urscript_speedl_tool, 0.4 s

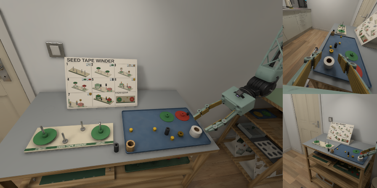R 369 467 479, -78 56 -28, -33 0 94, 76. Base. Camera 560, 6 56 83, 99 -10 0

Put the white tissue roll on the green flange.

speedl(in_tool([-0.007, 0.002, 0.014, 0.00, 0.00, 0.00]), a=5)
rq_move(145)
set_base([0.000, 0.000, 0.000])
